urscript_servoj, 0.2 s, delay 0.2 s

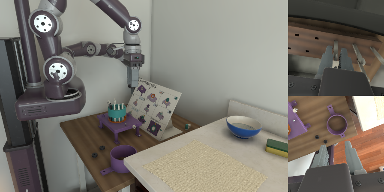R joints 10 -10 23 117 0 51 -10, 330 -232 393, 0 0 -100, 1 -100 0, 36. L joints 25 79 6 45 0 50 79, 561 419 103, 0 1 -100, 97 24 0, 17. Torso joints 817. Base. Camera 84 -978 599, 35 88 -32, 93 -37 1
servoj([0.1677, -0.1759, 0.4046, 2.0344, 0.0051, 0.8816, -0.1767]) # right
rq_move(156) # right
servoj([0.4297, 1.3724, 0.0983, 0.7870, -0.0057, 0.8766, 1.3866]) # left
rq_move(209) # left
set_torso([0.817])
set_base([0.000, 0.000, 0.0000])

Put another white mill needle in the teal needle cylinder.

servoj([0.4303, 1.3721, 0.0978, 0.7865, -0.0055, 0.8777, 1.3857]) # left
rq_move(255) # left
set_base([0.000, 0.000, -0.0001])
